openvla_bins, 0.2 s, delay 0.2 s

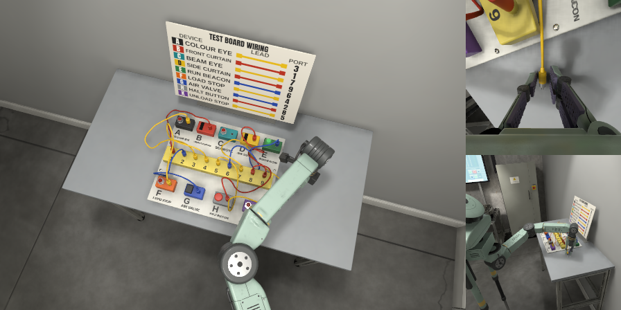R 201 102 1172, -13 44 89, 55 -71 43, 24. Base. Camera 2020, -1 -34 -94

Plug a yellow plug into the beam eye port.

128 128 128 128 128 128 43 128 128 128
